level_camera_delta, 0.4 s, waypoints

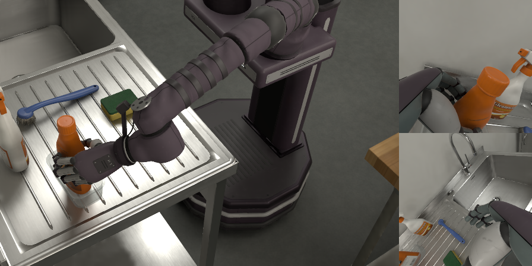R -156 765 1255, -7 52 -85, -84 42 33, 114, tips 15 -24 137, 21 109 141, 4 109 141, -13 110 136, -28 111 118. L -244 945 778, -60 56 57, 69 -1 73, 43, tips 15 -8 140, 21 -66 141, 4 -67 141, -13 -66 136, -28 -61 121. Camera 1077, 4 74 67, 100 -5 0

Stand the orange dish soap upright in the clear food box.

R500500500500500500500 L516485485499501500518t500511499i500484499m500486499r500488499l501489500
